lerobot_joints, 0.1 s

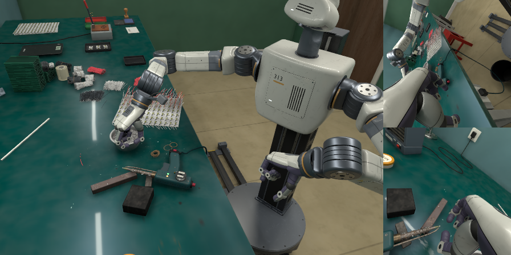R joints 73 61 -65 104 58 -69 58, 617 -297 946, 9 18 -98, 98 -20 6, 8, tips 17 30 107, 18 62 108, 6 44 74, -10 40 66, -22 39 59. L joints 74 47 -52 97 114 -88 -76, 517 156 1015, 29 -21 -93, 51 86 -3, 35, tips 15 -13 124, 15 -81 125, 6 -44 74, -10 -40 66, -22 -39 60. Torso joints 610. Base. Camera 1051 323 1578, -62 -51 -59, -66 75 4
{"right_j1.pos": 72.7, "right_j2.pos": 61.5, "right_j3.pos": -64.7, "right_j4.pos": 104.4, "right_j5.pos": 58.3, "right_j6.pos": -69.0, "right_j7.pos": 57.6, "right_grip.pos": 8, "right_thumb_x.pos": 17.2, "right_thumb_y.pos": 30.0, "right_thumb_z.pos": 106.6, "right_index_x.pos": 17.9, "right_index_y.pos": 62.5, "right_index_z.pos": 108.2, "right_middle_x.pos": 6.0, "right_middle_y.pos": 43.6, "right_middle_z.pos": 74.0, "right_ring_x.pos": -9.6, "right_ring_y.pos": 40.3, "right_ring_z.pos": 66.1, "right_little_x.pos": -21.6, "right_little_y.pos": 39.3, "right_little_z.pos": 59.3, "left_j1.pos": 74.0, "left_j2.pos": 47.1, "left_j3.pos": -51.7, "left_j4.pos": 96.8, "left_j5.pos": 114.4, "left_j6.pos": -87.7, "left_j7.pos": -75.8, "left_grip.pos": 36, "left_thumb_x.pos": 14.5, "left_thumb_y.pos": -12.6, "left_thumb_z.pos": 124.1, "left_index_x.pos": 14.8, "left_index_y.pos": -80.8, "left_index_z.pos": 125.3, "left_middle_x.pos": 6.3, "left_middle_y.pos": -43.9, "left_middle_z.pos": 74.3, "left_ring_x.pos": -9.8, "left_ring_y.pos": -40.1, "left_ring_z.pos": 65.7, "left_little_x.pos": -21.6, "left_little_y.pos": -38.8, "left_little_z.pos": 59.8, "t1.pos": 610.3, "forward.pos": 0.0, "left.pos": 0.0, "turn_left.pos": 0.0}

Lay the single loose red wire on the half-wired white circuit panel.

{"right_j1.pos": 71.9, "right_j2.pos": 62.4, "right_j3.pos": -64.6, "right_j4.pos": 96.3, "right_j5.pos": 61.0, "right_j6.pos": -65.1, "right_j7.pos": 46.5, "right_grip.pos": 8, "right_thumb_x.pos": 17.0, "right_thumb_y.pos": 29.0, "right_thumb_z.pos": 106.1, "right_index_x.pos": 18.3, "right_index_y.pos": 59.1, "right_index_z.pos": 107.2, "right_middle_x.pos": 6.0, "right_middle_y.pos": 43.6, "right_middle_z.pos": 74.1, "right_ring_x.pos": -9.7, "right_ring_y.pos": 40.4, "right_ring_z.pos": 65.6, "right_little_x.pos": -21.3, "right_little_y.pos": 39.5, "right_little_z.pos": 58.6, "left_j1.pos": 74.1, "left_j2.pos": 47.1, "left_j3.pos": -51.7, "left_j4.pos": 96.7, "left_j5.pos": 114.4, "left_j6.pos": -87.7, "left_j7.pos": -75.8, "left_grip.pos": 36, "left_thumb_x.pos": 14.6, "left_thumb_y.pos": -11.8, "left_thumb_z.pos": 124.2, "left_index_x.pos": 14.8, "left_index_y.pos": -81.6, "left_index_z.pos": 125.3, "left_middle_x.pos": 6.3, "left_middle_y.pos": -44.2, "left_middle_z.pos": 75.0, "left_ring_x.pos": -9.8, "left_ring_y.pos": -40.0, "left_ring_z.pos": 65.5, "left_little_x.pos": -21.4, "left_little_y.pos": -38.7, "left_little_z.pos": 59.8, "t1.pos": 610.3, "forward.pos": 0.0, "left.pos": 0.0, "turn_left.pos": 0.0}
